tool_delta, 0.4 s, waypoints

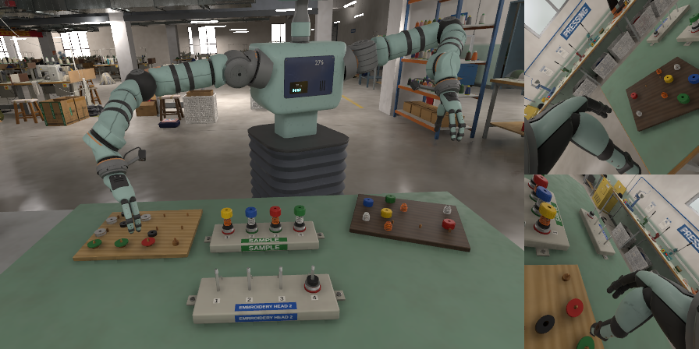R -314 368 644, 0 100 0, 50 0 -86, 52, tips 13 7 105, 20 71 106, 5 72 105. L 521 251 897, 0 100 0, -1 0 100, 81, tips 13 10 103, 18 -89 104, 3 -90 105. Base. Camera 457, -1 37 93, 100 3 0

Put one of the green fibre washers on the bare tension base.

R471463540501500501501t500500500i500500500m500500500 L500500500 B501500500
